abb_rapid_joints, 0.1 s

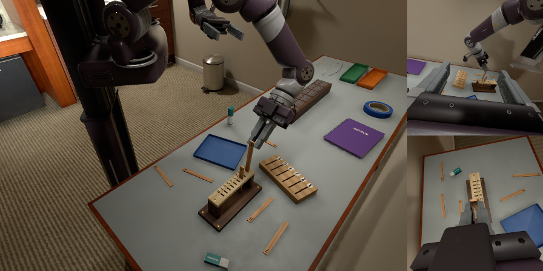R joints 18 47 42 53 143 -72 -34, 379 -428 200, -57 -42 -70, -61 79 3, 12. L joints -11 -5 72 102 -59 -78 -160, 372 -60 381, 37 -92 -12, -91 -38 18, 94. Torso joints 834. Base. Camera 184 -911 643, 8 77 -64, 99 -12 -2
T_ROB_R: MoveAbsJ [18.1,47.4,41.7,53.5,142.8,-72.0,-33.5], vmax, fine, tool0;
T_ROB_R: g_MoveTo 11.8;
T_ROB_L: MoveAbsJ [-10.7,-5.1,71.9,102.0,-59.1,-77.5,-160.0], vmax, fine, tool0;
T_ROB_L: g_MoveTo 94.0;
Set_torso [834.2];
Set_base [0.0,0.0,0.0];

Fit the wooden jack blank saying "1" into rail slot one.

T_ROB_R: MoveAbsJ [18.8,46.7,43.2,54.5,141.7,-69.9,-32.2], vmax, fine, tool0;
T_ROB_R: g_MoveTo 0.0;
